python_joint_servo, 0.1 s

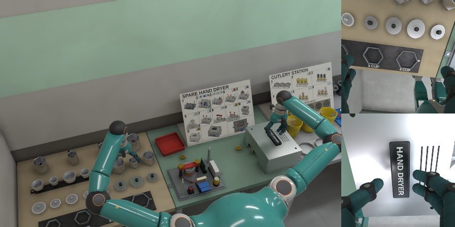R joints 134 107 -94 99 108 -100 113, 434 -463 1026, 0 0 -100, -6 -100 0, 44, tips 0 -31 145, 12 30 147, -12 30 146. L joints 125 86 -70 94 -70 110 -50, 484 328 1085, 0 0 -100, 0 -100 0, 126, tips 0 75 145, 12 -74 147, -12 -74 147. Torso joints 395. Base. Camera -549 521 2346, 68 -28 -68, -39 -92 -1
right.servo_j([2.332, 1.875, -1.641, 1.728, 1.882, -1.750, 1.978])
right.gripper.move(0.044)
right.move_thumb(0.000, -0.031, 0.145)
right.move_index(0.012, 0.030, 0.147)
right.move_middle(-0.012, 0.030, 0.146)
left.servo_j([2.178, 1.507, -1.228, 1.643, -1.216, 1.912, -0.868])
left.gripper.move(0.126)
left.move_thumb(0.000, 0.075, 0.145)
left.move_index(0.012, -0.074, 0.147)
left.move_middle(-0.012, -0.074, 0.147)
torso.move(0.395)
base.move(0.000, 0.000, 0.000)

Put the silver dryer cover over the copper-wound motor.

right.servo_j([2.325, 1.876, -1.643, 1.721, 1.874, -1.742, 1.990])
